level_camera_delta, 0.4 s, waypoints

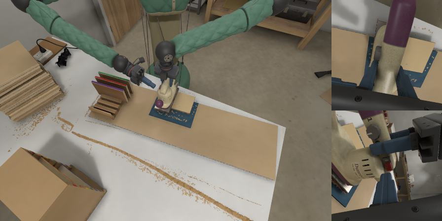R -87 697 545, 81 22 -54, 19 -97 -12, 0. L -14 709 569, 1 100 -1, 94 -1 -35, 34. Base. Camera 1669, -3 87 49, 100 3 0

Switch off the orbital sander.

R518500493 L500506502501500501490 B500500500
